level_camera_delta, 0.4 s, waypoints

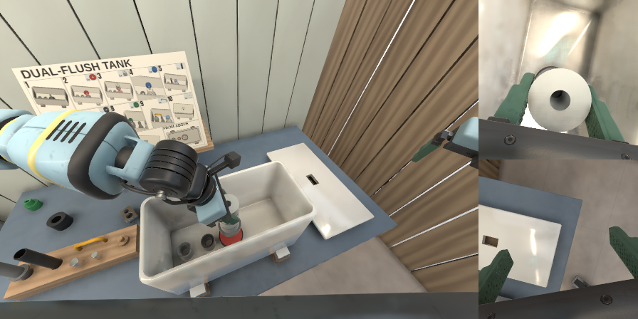R 467 285 233, 24 94 24, 72 0 -69, 110. L -25 390 195, 39 91 15, 35 1 -94, 54. Base. Head -1 47. Camera 615, 0 73 68, 100 0 0

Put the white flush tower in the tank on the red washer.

R500500500 L499557500500500500490 B500500500 E500500
